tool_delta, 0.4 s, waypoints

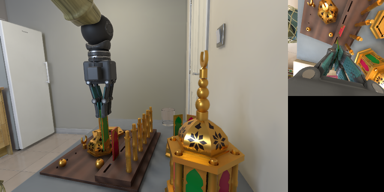R -127 113 449, 0 100 0, 99 0 -16, 4. Base. Camera 334, 0 16 99, 100 3 0

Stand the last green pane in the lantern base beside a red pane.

R515527422501500479496 B500500500
